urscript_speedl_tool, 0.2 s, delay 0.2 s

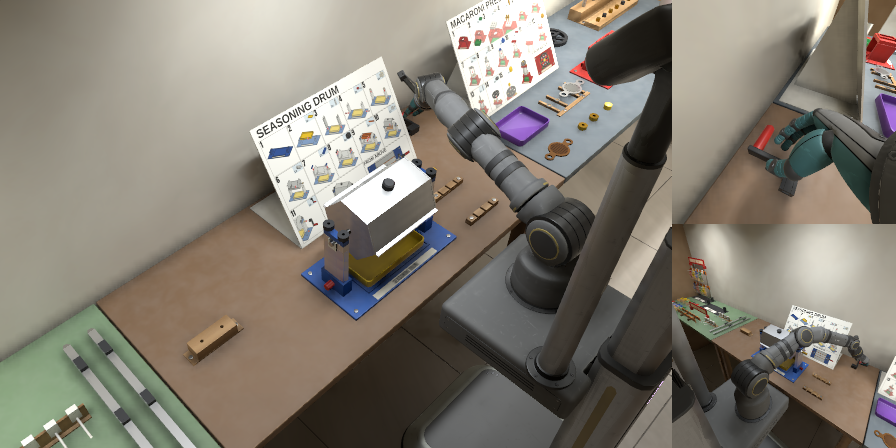R 200 1070 1459, -50 83 26, 70 21 68, 23, tips 13 22 104, 20 57 106, 5 57 105. Base. Camera 1116, -1 72 69, 100 1 0

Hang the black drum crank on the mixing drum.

speedl(in_tool([-0.044, 0.011, 0.063, 0.02, -0.03, 0.02]), a=5)
rq_move(183)
set_thumb([0.000, 0.000, 0.000])
set_index([0.000, 0.000, 0.000])
set_middle([0.000, 0.000, 0.000])
set_base([0.000, 0.000, 0.00])
